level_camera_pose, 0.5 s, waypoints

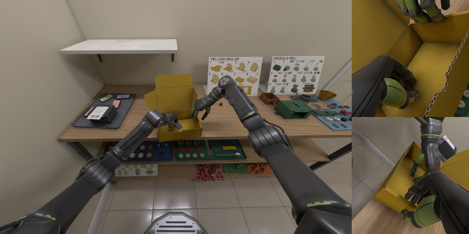R 135 455 478, -3 100 1, -99 -2 -17, 19, tips 15 29 125, 21 65 125, 4 62 123, -12 64 121, -28 67 109. L -13 523 476, 9 99 14, -42 16 -89, 10, tips 15 -35 124, 21 -60 125, 4 -60 125, -12 -61 122, -28 -63 109. Base. Head 0 43. Camera 542, 0 68 73, 100 0 0
R534614370497600501401498483019t500500500i500500500m500500500r500500500l500500500 L497631369509599514458516411010t500500500i500500500m500500500r500500500l500500500 B500500500 E500500

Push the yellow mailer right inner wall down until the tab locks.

R534616370498600499401498484009t501510498i500495499m500501501r500494500l501494500 L494621367507599512457513411080t500545498i500474500m500475500r500477500l499477500 B501500500
